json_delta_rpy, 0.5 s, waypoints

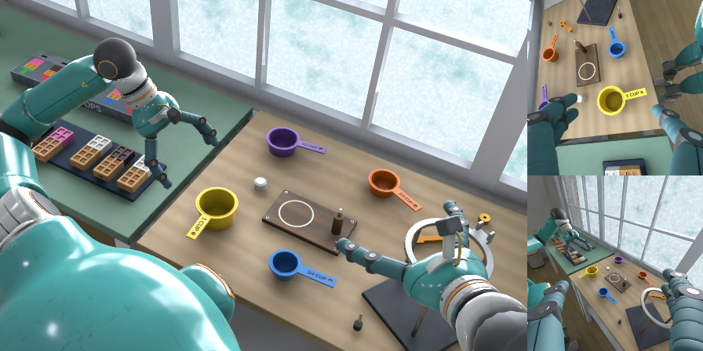R 293 -226 409, 57 73 -37, 81 -57 11, 126, tips 0 -75 146, 12 74 147, -12 74 147. L 370 224 198, 20 -49 -85, -96 6 -26, 104, tips 0 61 146, 12 -60 147, -12 -60 147. Base. Camera -209 -359 988, 58 40 -71, 61 -79 5

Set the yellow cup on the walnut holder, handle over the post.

{"right": {"position": {"x": 0.1, "y": -0.2, "z": -0.4}}, "left": {"position": {"x": 44.1, "y": -18.4, "z": -66.5}, "rotation": {"roll": 26.8, "pitch": 2.5, "yaw": -22.3}, "grip": 0.83, "thumb": {"thumb_x": 0.0, "thumb_y": 0.5, "thumb_z": 0.0}, "middle": {"middle_x": 0.0, "middle_y": 0.0, "middle_z": -0.1}}, "base": {"forward": -0.3, "left": 0.0, "turn_left": 0.0}}
